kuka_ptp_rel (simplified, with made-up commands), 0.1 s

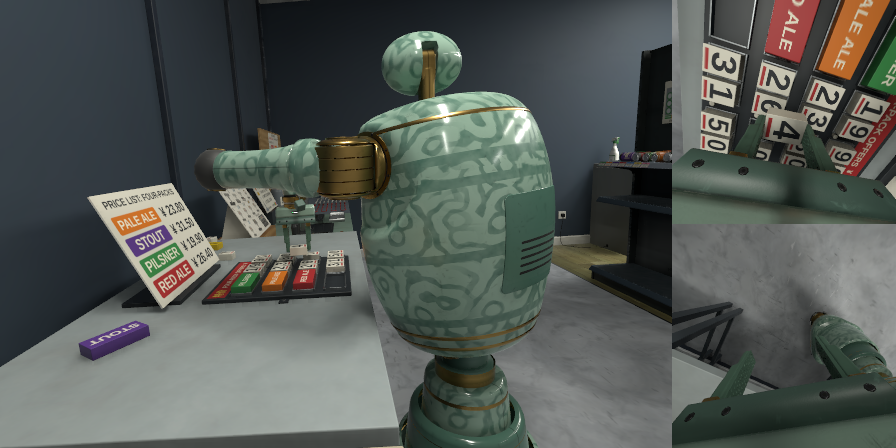R joints 69 78 -48 120 138 -130 -10, 398 -389 999, 0 0 -100, -99 -11 0, 85. L joints 102 28 -98 99 122 -100 67, 487 101 932, 0 0 -100, 57 82 0, 49. Torso joints 288. Base. Camera -443 661 1188, 78 -59 -18, -61 -79 -7

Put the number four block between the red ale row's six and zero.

L: PTP_REL {A1 -0.76, A2 -2.50, A3 0.25, A4 -2.95, A5 -0.28, A6 0.09, A7 -1.37}
L: GRIP(34.8)
